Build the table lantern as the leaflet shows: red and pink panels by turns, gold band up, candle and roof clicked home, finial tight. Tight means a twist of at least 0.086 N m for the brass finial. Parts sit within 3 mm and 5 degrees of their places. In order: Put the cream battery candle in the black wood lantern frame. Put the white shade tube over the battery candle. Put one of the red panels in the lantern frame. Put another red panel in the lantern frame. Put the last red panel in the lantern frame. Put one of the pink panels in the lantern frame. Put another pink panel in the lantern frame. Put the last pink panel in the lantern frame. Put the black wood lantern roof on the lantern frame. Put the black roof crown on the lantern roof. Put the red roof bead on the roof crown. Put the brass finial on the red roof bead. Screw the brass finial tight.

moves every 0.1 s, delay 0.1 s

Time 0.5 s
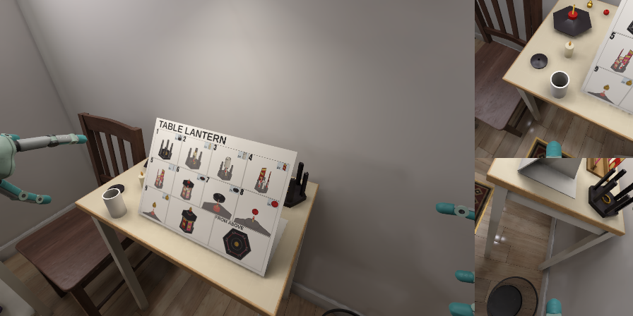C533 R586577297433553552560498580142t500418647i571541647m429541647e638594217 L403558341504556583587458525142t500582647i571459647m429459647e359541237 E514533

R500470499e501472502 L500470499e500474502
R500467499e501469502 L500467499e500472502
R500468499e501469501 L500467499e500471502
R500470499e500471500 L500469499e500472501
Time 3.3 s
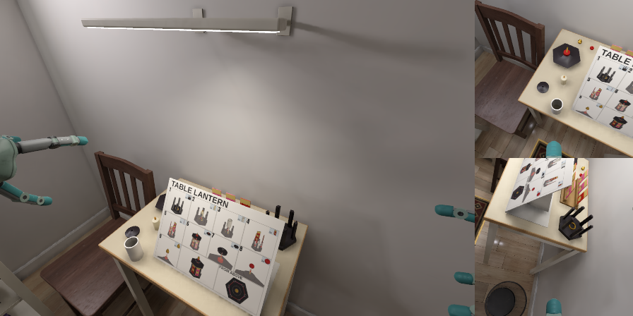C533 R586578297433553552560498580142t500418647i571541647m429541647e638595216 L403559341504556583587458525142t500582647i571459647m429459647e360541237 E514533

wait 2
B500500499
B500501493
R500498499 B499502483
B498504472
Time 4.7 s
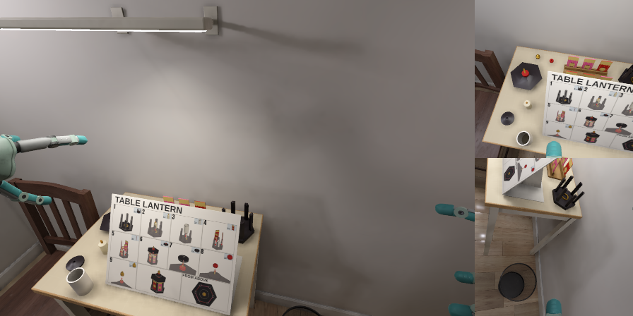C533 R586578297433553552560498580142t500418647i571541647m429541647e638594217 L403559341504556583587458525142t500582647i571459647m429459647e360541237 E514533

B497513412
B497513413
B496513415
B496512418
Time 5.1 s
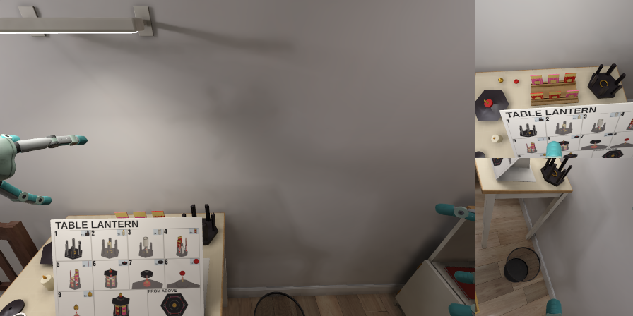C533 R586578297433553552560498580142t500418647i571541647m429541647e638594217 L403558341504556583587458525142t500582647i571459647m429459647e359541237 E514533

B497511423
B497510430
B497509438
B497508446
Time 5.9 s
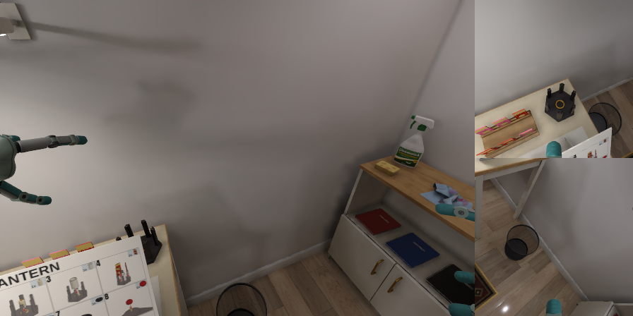C533 R586578297433553552560498580142t500418647i571541647m429541647e638594217 L403558341504556583587458525142t500582647i571459647m429459647e360541237 E514533

hold
hold
hold
hold
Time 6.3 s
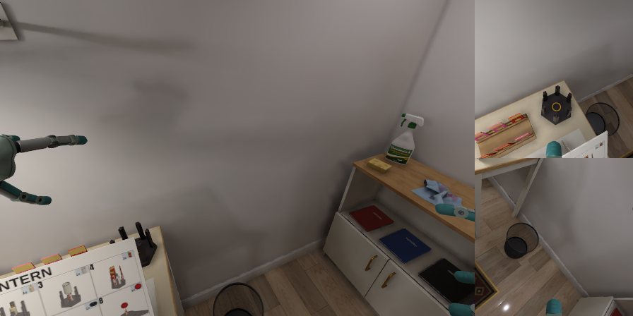C533 R586578297433553552560498580142t500418647i571541647m429541647e638594217 L403558341504556583587458525142t500582647i571459647m429459647e359541237 E514533

hold
E505502
E527510
E559522
E594535
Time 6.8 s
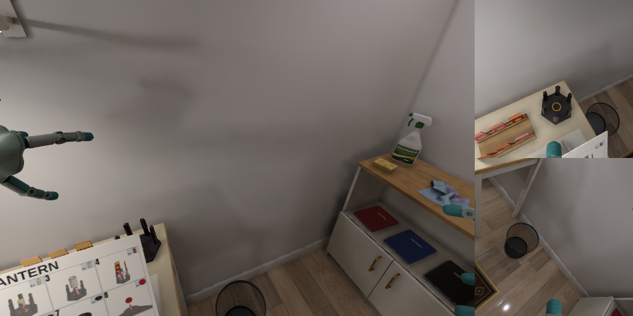C534 R589577294435553555563498578142t500418647i571541647m429541647e637594211 L408558345507556583588458521142t500582647i571459647m429459647e360540243 E517534

E616544
E620546
E603539
E569526
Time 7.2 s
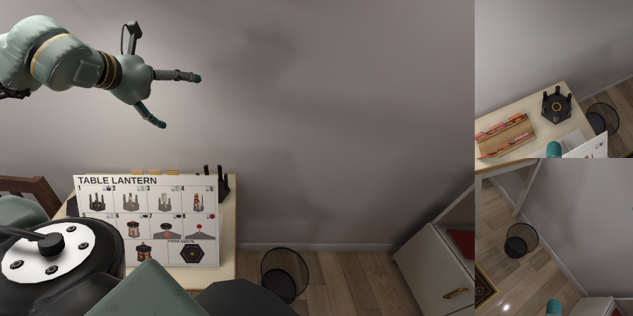C543 R609574251465553577590498543142t500418647i571541647m429541647e617590156 L467554375542556572589458481142t500582647i571459647m429459647e381537304 E542543

hold
hold
hold
hold
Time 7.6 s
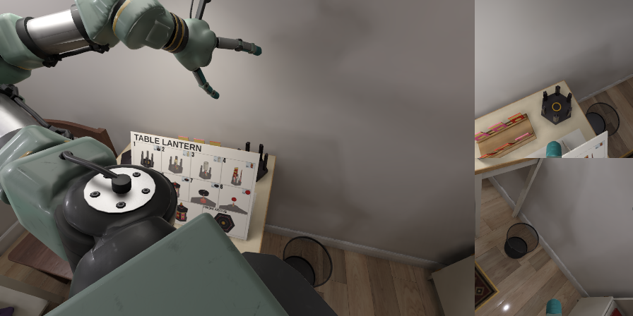C547 R612572233479553582596498526142t500418647i571541647m429541647e603589137 L494553380554556563584458466142t500582647i571459647m429459647e396535325 E552547

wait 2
L489496499497499500500t500497500i497502500m503502500
L477494499494497499500t500488500i490506500m510506500
L459495499490494499500t500488500i490506500m510506500
L445500498486492498500t500490500i491505500m509505500
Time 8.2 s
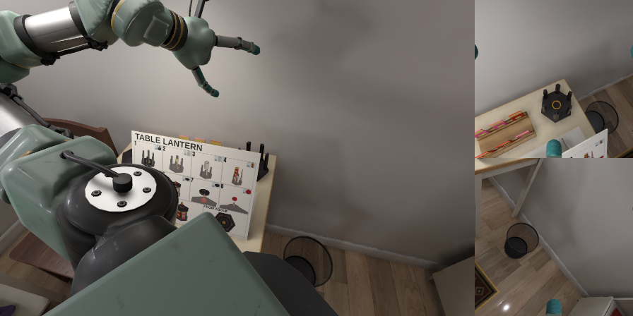C547 R612572232479553582596498526142t500418647i571541647m429541647e602589137 L492552380553558562584457468137t500577647i566462647m434462647e395535323 E552547

L435506498484490498500t500494500i490505500m510505500
L431511498483489498500t500495500i490505500m510505500e479502454
L430515499483489499500t500495500i491506500m509506500
L432518499482488499500t500494500i491506500m509506500
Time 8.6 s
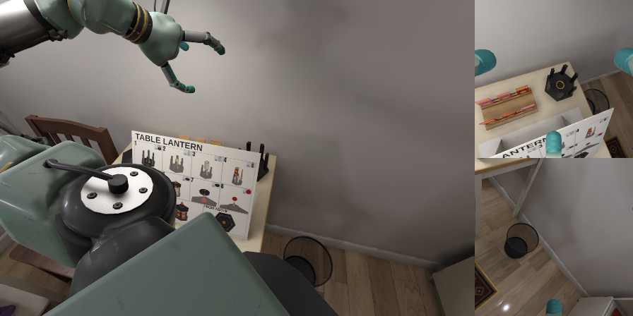C547 R612572232479553582596498526142t500418647i571541647m429541647e603589137 L474554380549566557586451483110t500565647i553469647m447469647e388534309 E552547

L433521499483488500500t500493500i490506500m510506500
L433522499483487500500t500492500i490505500m510505500
L433524498484487500500t500491500i490505500m510505500
L434526498484487501500t500491500i496502500m504502500
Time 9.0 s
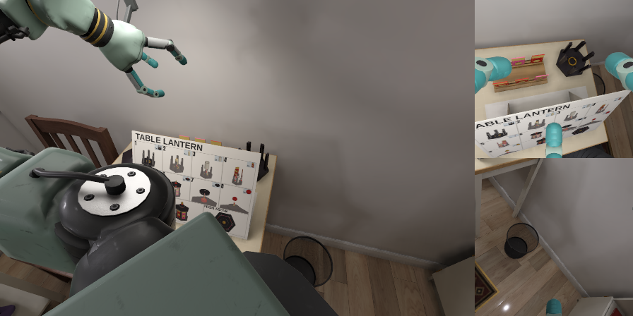C547 R612572233479553582596498526142t500418647i571541647m429541647e603589137 L452561379543576550586449504087t500557647i542476647m458476647e384534297 E552547

L436529498484486501500t500492500i496502500m504502500e497498484
L438532499484486502500t500490500
L440536500485486502500t500493499i488507498m512507498
L442539500485486502500t500498500i499501500m501501500
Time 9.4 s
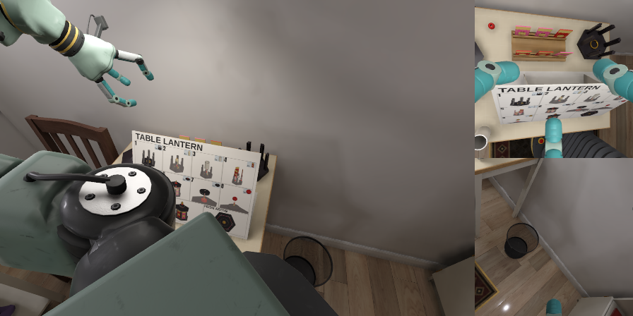C547 R612572233479553582596498526142t500418647i571541647m429541647e603589138 L431570379536584541584452526071t500546647i536479647m464479647e383533291 E552547

L445543499486485503500t500498500
L448546499486484503500t500499500
L453551498486484504500
L458555499487484504500e501510514
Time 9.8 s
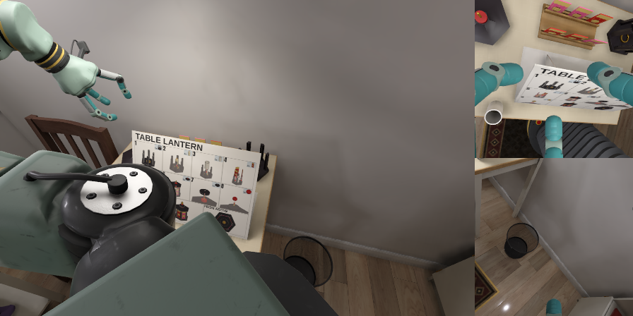C547 R612572233479553582596498526142t500418647i571541647m429541647e603589137 L413584379528591532579459546065t500541647i534480647m466480647e383533291 E552547

L464559499487485505500e501516517
L470562500488484505500e502518521
L475565499488484505500e503520523
L480566499488484505500e505520527
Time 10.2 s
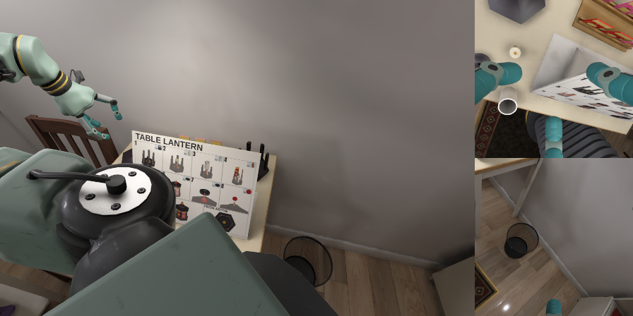C547 R612572233479553582596498526142t500418647i571541647m429541647e603589137 L401603378519596522571471564065t500541647i535480647m465480647e384537296 E552547

L485567499488484506500e507521530
L489568500489484507500e509524533
L492569500489484507500e511526533
L495568500490484507500e513528535
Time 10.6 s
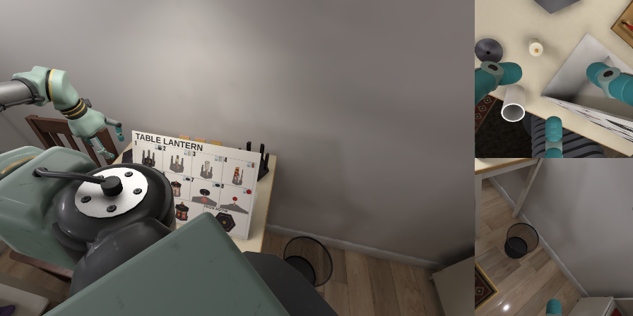C547 R612572233479553582596498526142t500418647i571541647m429541647e603589137 L395625378511599511559484579065t500541647i535480647m465480647e386544305 E552547

Re501501500 L496562500491485507500e515526534
L498553500493487507500e515524530
L499534499496491505500e510516519
hold
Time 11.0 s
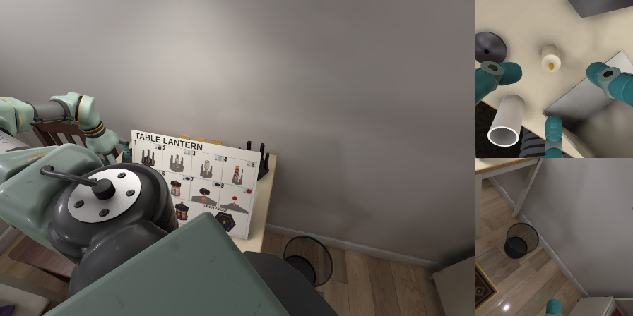C547 R612572233479553582596498526142t500418647i571541647m429541647e603588137 L393646378502600502545497589065t500541647i535480647m465480647e390552316 E552547

hold
hold
hold
hold
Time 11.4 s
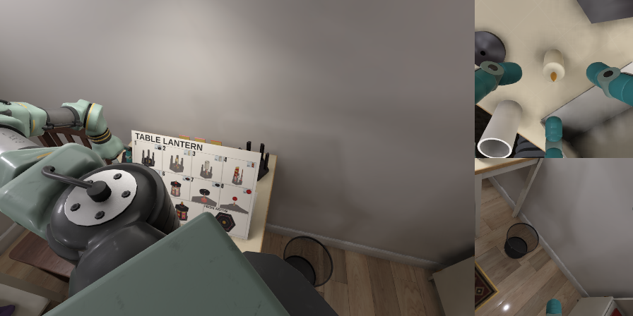C547 R612572233479553582596498526142t500418647i571541647m429541647e603589137 L393651378500600500541500591065t500541647i535480647m465480647e391554318 E552547

hold
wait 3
L500504498t500495500i495503500m505503500
L500510497
L501519497t500495500i495503500m505503500
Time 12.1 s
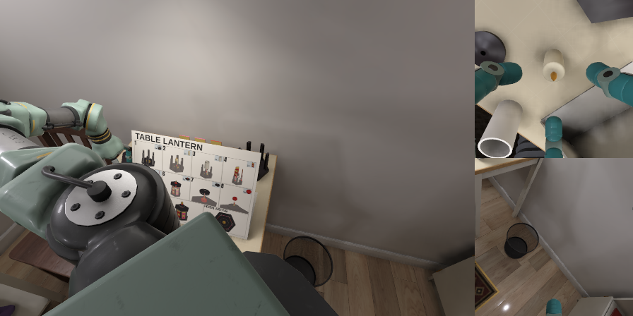C547 R612572233479553582596498526142t500418647i571541647m429541647e603588137 L393651378500600500542500591063t500540647i534480647m466480647e391554318 E552547

L501523497t500495500i495503500m505503500
L502525498t500495500i495503500m505503500
L501523498500500500500t500495500i495503500m505503500
L500520498t500495500i495503500m505503500
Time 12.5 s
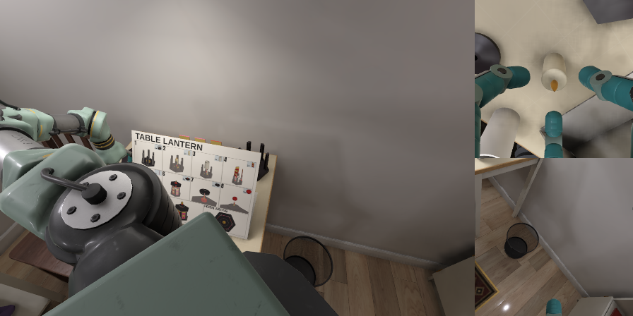C547 R612572233479553582596498526142t500418647i571541647m429541647e603588137 L393658377500600500542500591048t500533647i528484647m472484647e392558320 E552547

L500516498t500495500i495503500m505503500
Lt500495500i495503500m505503500
L500504499t500495500i495503500m505503500
Lt500495500i495503500m505503500
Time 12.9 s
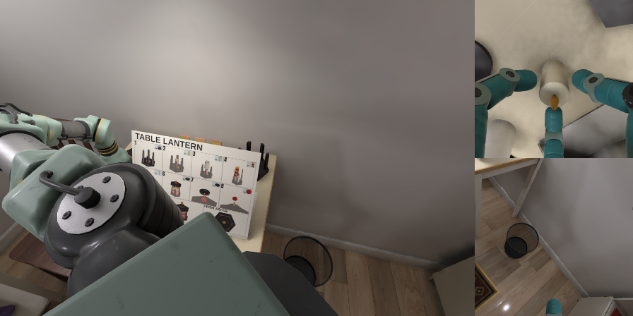C547 R612572233479553582596498526142t500418647i571541647m429541647e603588137 L394664377500600500542500591035t500527647i522487647m478487647e394562322 E552547

Lt500495500i495503500m505503500
Lt500495500i495503500m505503500
Lt500499500i499501500m503502500
Lt500488495i484509491m516509491
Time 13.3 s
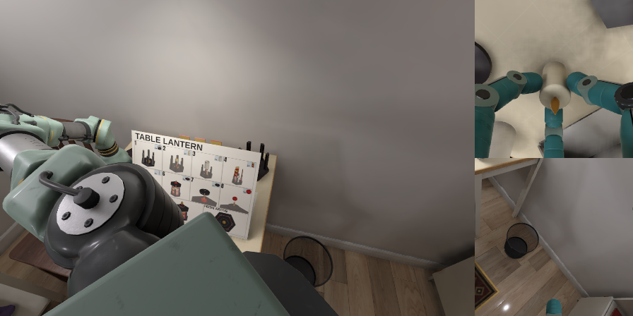C547 R612572233479553582596498526142t500418647i571541647m429541647e603588137 L394664377500600500542500591025t500522647i517490648m483490648e394562322 E552547

Lt500477487i470517478m529517478
L500494499t500468480i462522467m537521467
L500487499m536521469
L500470498500499500500t500470481m535521470e493484492
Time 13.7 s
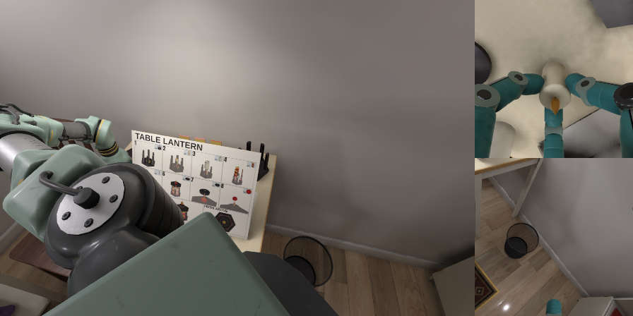C547 R612572233479553582596498526142t500418647i571541647m429541647e603588137 L394664377500600500542500591020t500520646i516491646m486491646e394562322 E552547

L501454497500498500500e490474488
L503439496500497500500e487467482
L505432495500497500500
L509428493500497500500
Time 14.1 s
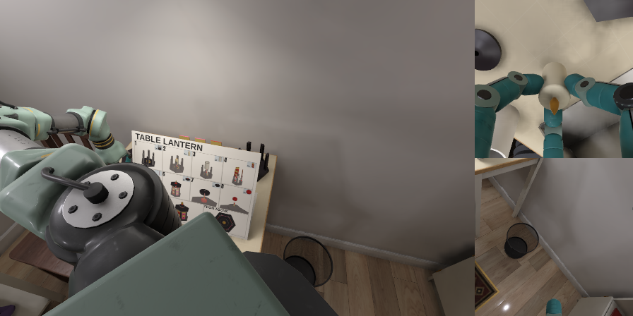C547 R612572232479553582596498526142t500418647i571541647m429541647e603589137 L394653377500600500540500592020t500519646i516490646m486491646e391555318 E552547

L513427491500497500500
L518428488499496500500e493462478
L523431486
L529434484499497499500
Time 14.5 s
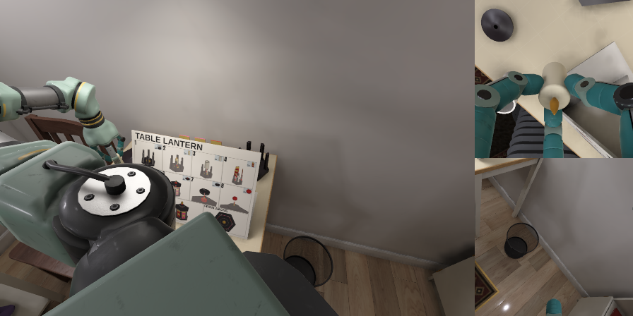C547 R612572233479553582596498526142t500418647i571541647m429541647e603588137 L397630375499600500537500593020t500519646i516490646m486491646e388541311 E552547

L534438483500497499500
L542443482500497499500
L548448482500497500500e503476493
L554455482e504483499
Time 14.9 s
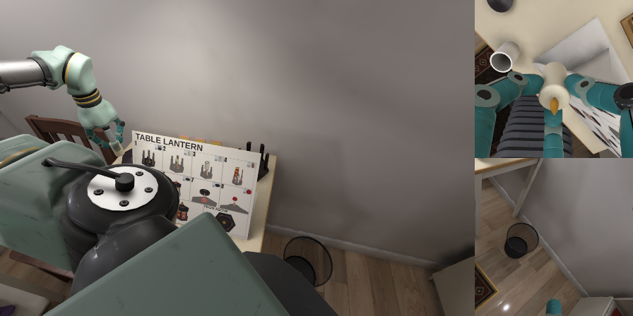C547 R612572233479553582596498526142t500418647i571541647m429541647e603589137 L408610370500600500533500594020t500519646i516490646m486491646e388531306 E552547

L559461484499497500500
L563469487
L566474490499497499500
L568480494500498499500
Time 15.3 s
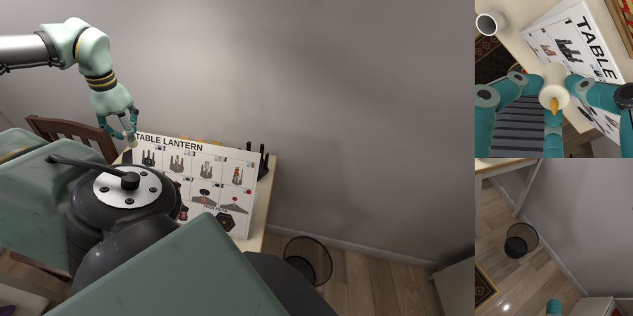C547 R612572233479553582596498526142t500418647i571541647m429541647e603589137 L426597365499600500530500595020t500519646i516490646m486491646e389526307 E552547

L570485498500498499500
L571490502500498499500e526513552
L571494506e532519558
L571498510500498499500e537527561
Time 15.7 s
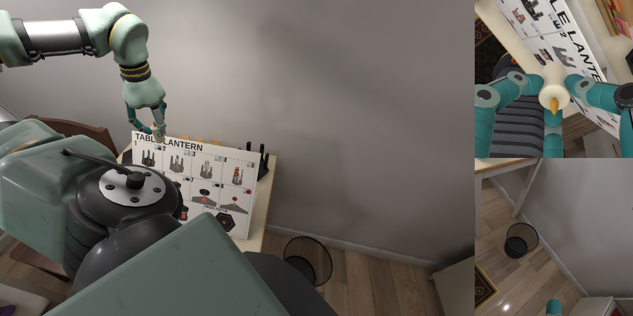C547 R612572233479553582596498526142t500418647i571541647m429541647e603589137 L448592364500600500528500596020t500519646i516490646m486491646e395527319 E552547

L570501514
L569504518500498500500
L568507521
L566511525
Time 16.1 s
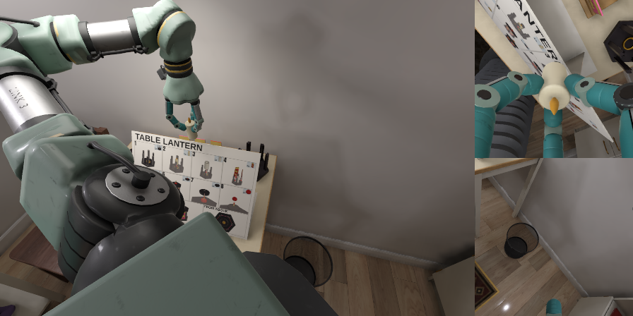C547 R612572232479553582596498526142t500418647i571541647m429541647e603589137 L471592369500600500527500596020t500519646i516490646m486491646e407536339 E552547

L563515529500499499500
L560519532
L557523534500498499500e565543530
L553529535e560531523
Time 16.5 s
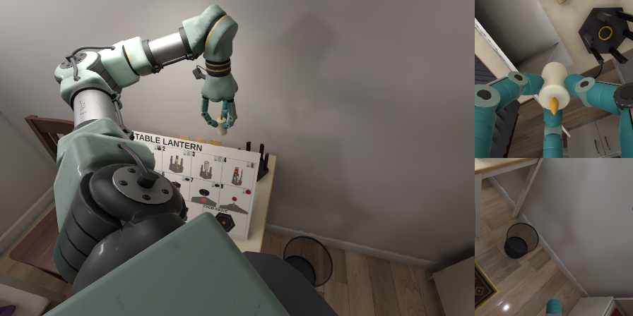C547 R611572232479553582596498526142t500418647i571541647m429541647e602589137 L492596378500600499525501597020t500519646i516490646m486491646e427554355 E552547

L548535537501499500500e556523518
L541542536
L534550534
L526557529
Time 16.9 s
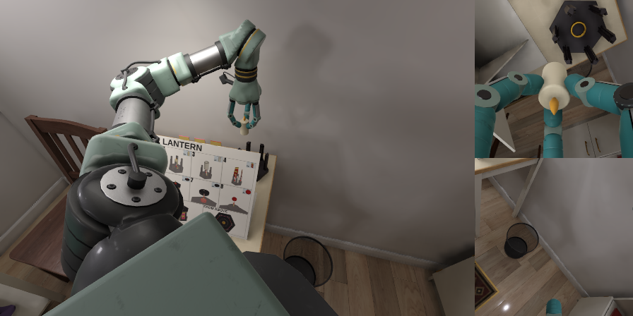C547 R611572232479553582596498526142t500418647i571541647m429541647e602589137 L508607389500600498524501597020t500519646i516490646m486491646e445564361 E552547

L518562523
L510559515e519524498
L504551508
L501533503
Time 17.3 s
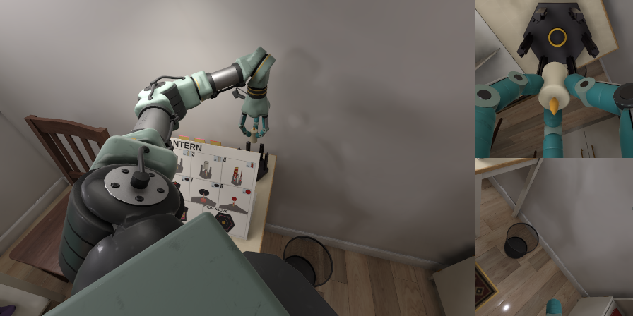C547 R611572232479553582596498526142t500418647i571541647m429541647e602589137 L516626398500600499524501597020t500519646i516490646m486491646e455573362 E552547

L499517501
hold
L499500499
hold
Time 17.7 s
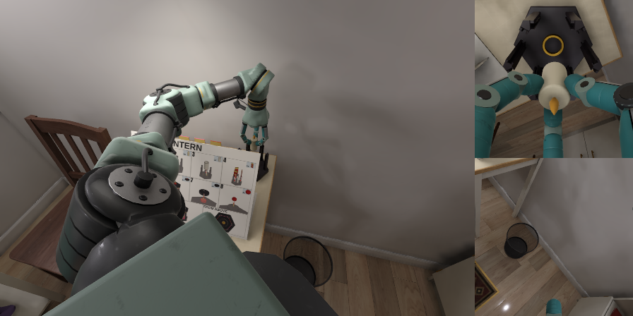C547 R611572232479553582596498526142t500418647i571541647m429541647e602589137 L516635399500600499524501597020t500519646i516490646m486491646e456576361 E552547

Li464523468m534522471
hold
hold
L498498499
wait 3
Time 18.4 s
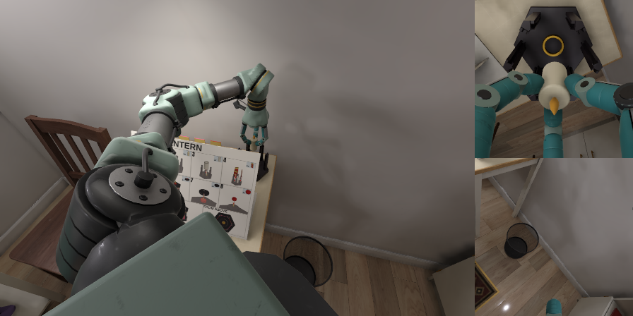C547 R611572232479553582596498526142t500418647i571541647m429541647e602589137 L516635399500600500524500597020t500519646i516491646m486491646e456576361 E552547

L500508499500499501500
L500519498500499502500
L500531498
L499537498501500502500
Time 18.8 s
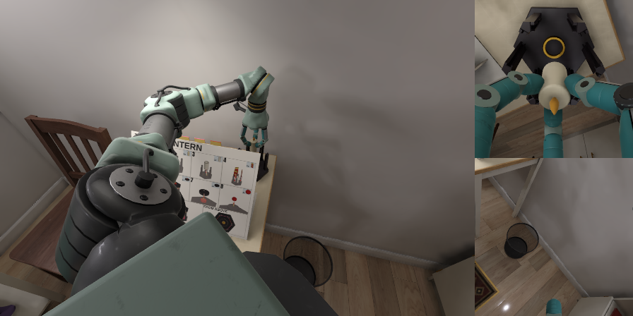C547 R611572232479553582596498526142t500418647i571541647m429541647e602589137 L516638399499600499523501597020t500519646i516491646m486491646e457577361 E552547

L499541499
L499543498
L499539499
L499533499
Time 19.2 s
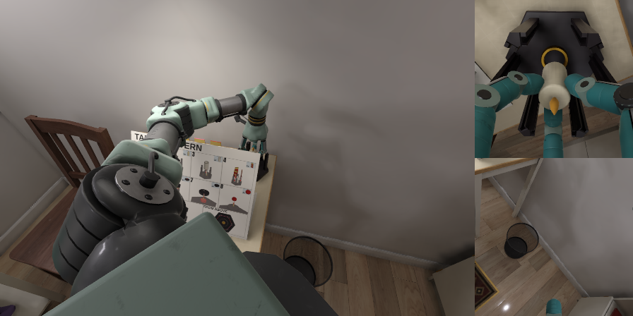C547 R611572232479553582596498526142t500418647i571541647m429541647e602589137 L516652399497600500523501597020t500519646i516491646m486491646e459583359 E552547

L499524499
L499517499
L500512499
L499509499
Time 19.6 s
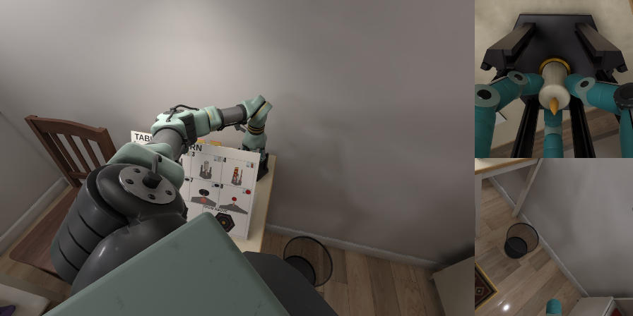C547 R611572232479553582596498526142t500418647i571541647m429541647e602589137 L516660399498600500523501597020t500519646i516491646m486491646e461588357 E552547

L499509499
L499510499
L499510499
hold
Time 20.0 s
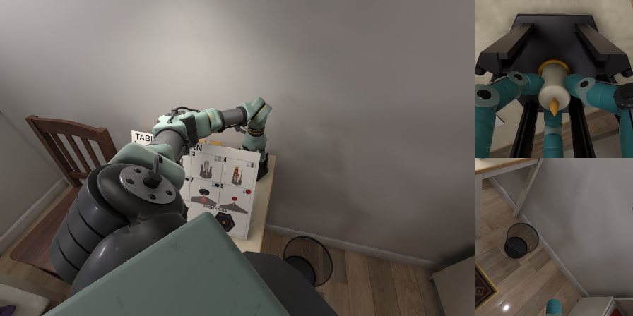C547 R611572232479553582596498526142t500418647i571541647m429541647e602589138 L516661400498600501523500597020t500519645i516491646m486491646e462589358 E552547

L499505500i463521469m535521470
L499502500
L499498500
L498495499
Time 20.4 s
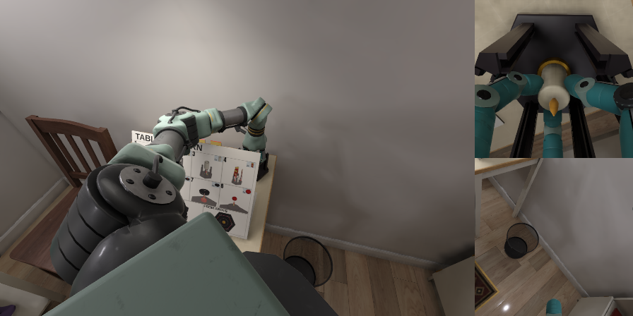C547 R612572233479553582596498526142t500418647i571541647m429541647e602589138 L516661399498600500523500597020t500519645i516490646m486490646e462589358 E552547

hold
hold
hold
hold
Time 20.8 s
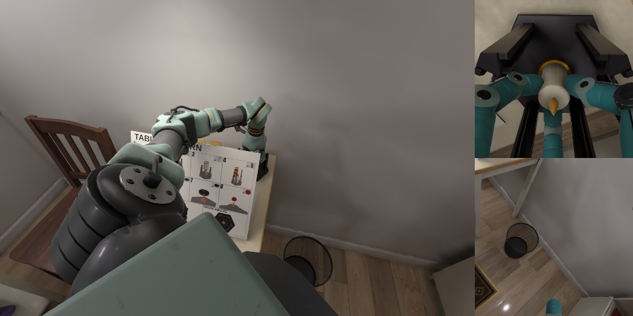C547 R611572232479553582596498526142t500418647i571541647m429541647e602589136 L516661398498600500524500597020t500519645i516490646m486491646e461588357 E552547

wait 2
L500498499t500477488i471518479m528517479
L500499499t500492497i489507495m511507495
Lt500501500i500499500m499500500
L500497499t500502500i501499500m498499500
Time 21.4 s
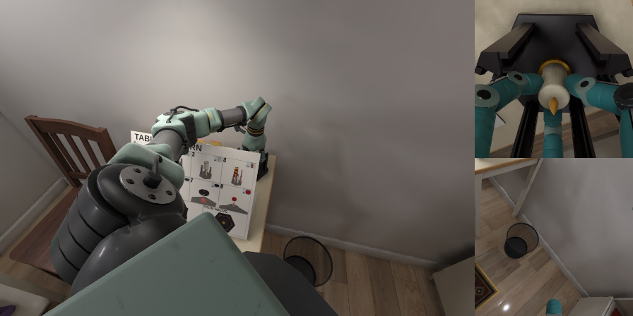C547 R611572232479553582596498526142t500418647i571541647m429541647e602589136 L516661398498600500523500597021t500520646i516490647m486490646e461588357 E552547

L500488499t500503499i502499499m498499499
L500475499t500503499i502498499m497498499
L499459499t500512500i512493499m488494500
L499447499t500520501i519489500m481490501
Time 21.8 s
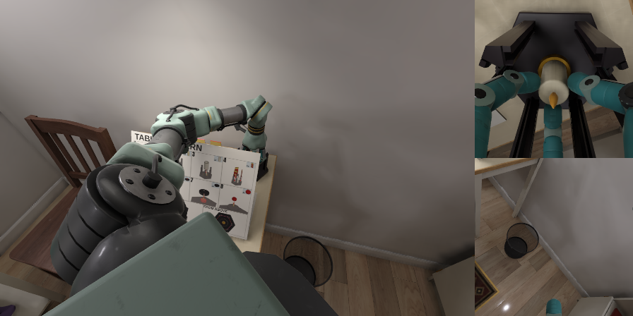C547 R611572232479553582596498526142t500418647i571541647m429541647e602589137 L516658399498600500523500597028t500523645i519488647m483489646e461587358 E552547

L497438499t500519501i518490500m481490501e492473509
L494432499i511494500
L488430499i505498500
L480431498
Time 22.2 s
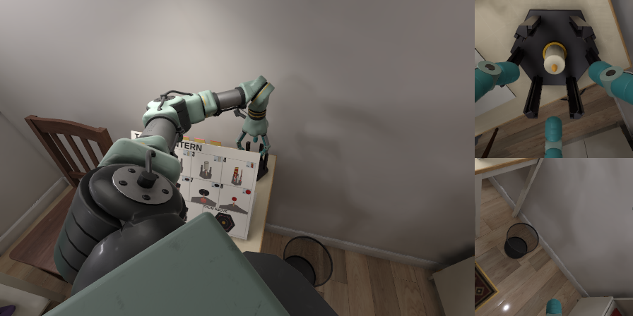C547 R611572232479553582596498526142t500418647i571541647m429541647e602589137 L515640399498600501523500597071t500544646i538478646m463479647e457578361 E552547

L469435496
L459440494
L449448492
L442455489499500499500
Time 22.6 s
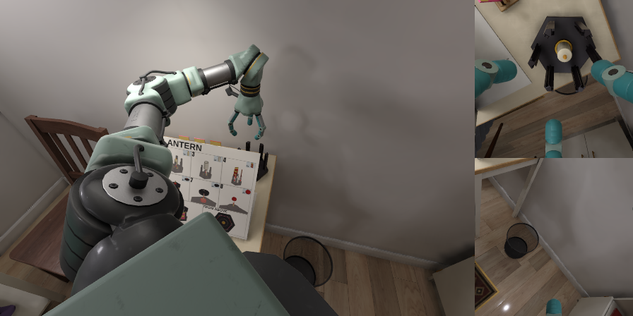C547 R611572232479553582596498526142t500418647i571541647m429541647e602589137 L507619398498600501523500597074t500545646i539477647m461478647e448567362 E552547

L437462487
L435468484
L433474482m499500500
L433478480
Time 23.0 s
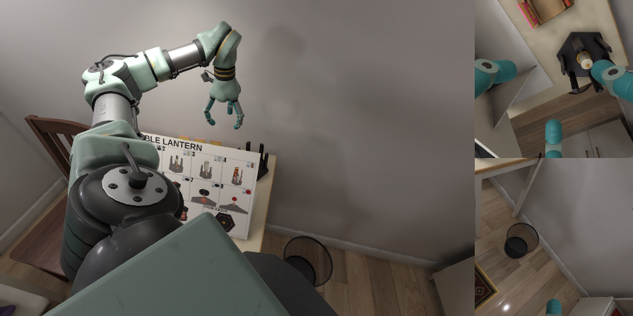C547 R611572232479553582596498526142t500418647i571541647m429541647e602589137 L489606395499600501523500597074t500546646i539477647m461478647e430556356 E552547

L432481478
L432484475
L432487473
L432489472
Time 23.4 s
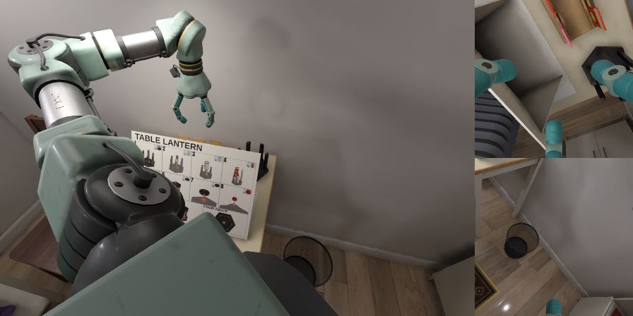C547 R611572232479553582596498526142t500418647i571541647m429541647e602589137 L467600388499600500524500597075t500546646i539477647m461478647e413542344 E552547

L432492470e460471447
L432495469500501500500
L433498467
L434501466
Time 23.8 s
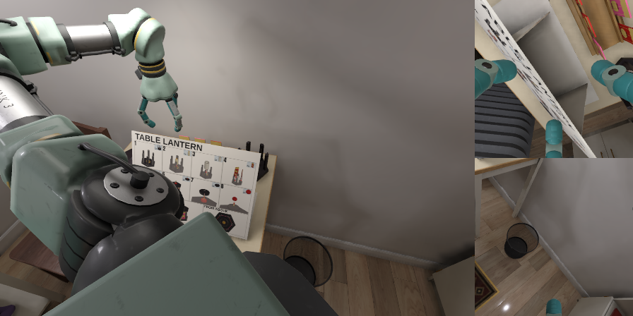C547 R612572232479553582596498526142t500418647i571541647m429541647e603589137 L446598379499600500524500597075t500546646i539477647m461478647e399531327 E552547

L436504464e473489443
L437508463e477494446
L439513462e479499446
L440518462e482502448
